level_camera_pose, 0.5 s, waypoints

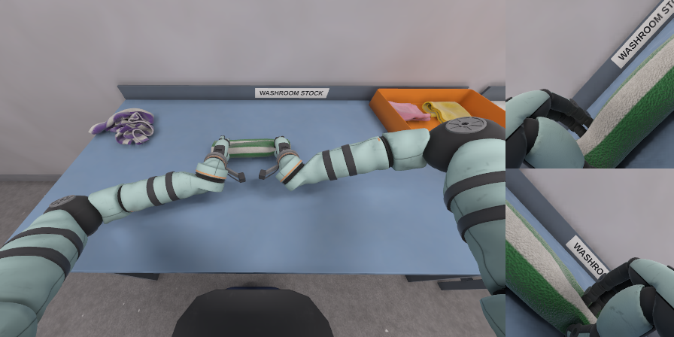R 89 451 426, -1 85 53, -1 -53 85, 18, tips 13 24 105, 17 54 105, 4 54 105. L -94 449 413, 0 85 53, 0 53 -85, 48, tips 13 -9 105, 18 -69 105, 3 -70 105. Base. Head 0 40. Camera 1278, 0 80 60, 100 0 0
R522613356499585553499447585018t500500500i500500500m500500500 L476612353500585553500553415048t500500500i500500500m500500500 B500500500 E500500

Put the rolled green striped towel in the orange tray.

R522613357499585552499448585014t500502500i500499500m500499500 L476613355500585553500553415023t500488500i500513500m500514500
